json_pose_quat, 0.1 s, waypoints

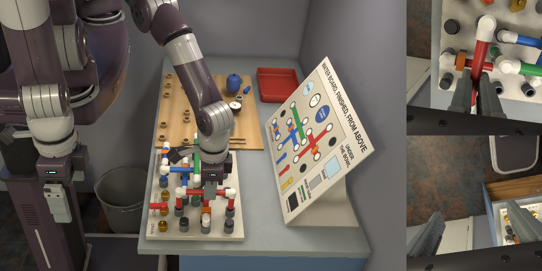R 94 -381 247, 0 0 -100, 0 100 0, 94. L 370 -231 101, 0 1 -100, 0 100 1, 14. Base. Camera 322 -905 828, 3 77 -63, 100 -1 4
{"right": {"position": [0.094, -0.381, 0.247], "rotation": [0.001, 0.000, -1.000, -0.001], "gripper": 0.094}, "left": {"position": [0.370, -0.231, 0.101], "rotation": [0.001, 0.000, 1.000, 0.007], "gripper": 0.014}, "base": [0.000, 0.000, 0.000]}

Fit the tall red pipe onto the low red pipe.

{"right": {"position": [0.093, -0.381, 0.247], "rotation": [0.001, 0.000, -1.000, 0.000]}, "left": {"position": [0.370, -0.232, 0.093], "rotation": [0.000, 0.009, 1.000, 0.006], "gripper": 0.000}, "base": [0.000, -0.001, 0.000]}
